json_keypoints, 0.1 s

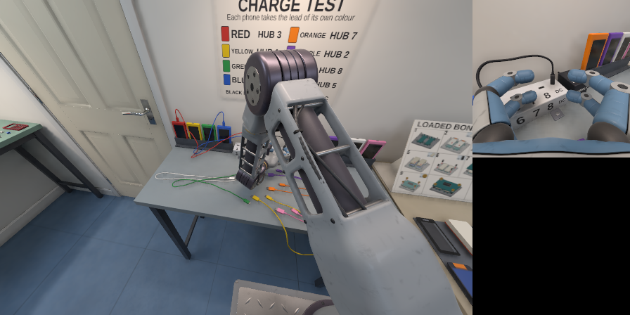R 897 85 932, 85 -52 -7, -52 -85 3, 47, tips 19 -31 130, 18 32 130, -18 31 130, -18 -31 131. Base. Head 9 42. Camera 282 203 1415, 73 11 -67, 15 -99 0
{"arm": {"points": [794.7, 147.1, 940.2, 914.2, 113.3, 930.9, 879.7, 56.4, 933.2], "thumb": [19.0, -31.1, 130.4], "index": [18.4, 31.5, 130.3], "middle": [-18.4, 31.4, 130.5], "ring": [-18.4, -31.4, 130.7]}, "base": [0.0, 0.0, 0.000], "head": [0.151, 0.740]}

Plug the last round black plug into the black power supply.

{"arm": {"points": [785.2, 139.2, 973.4, 903.0, 121.3, 937.0, 877.7, 60.4, 945.9], "index": [18.4, 32.2, 130.2], "middle": [-18.4, 31.1, 130.4], "ring": [-18.4, -31.8, 130.8]}, "base": [0.0, 0.1, 0.000], "head": [0.150, 0.740]}
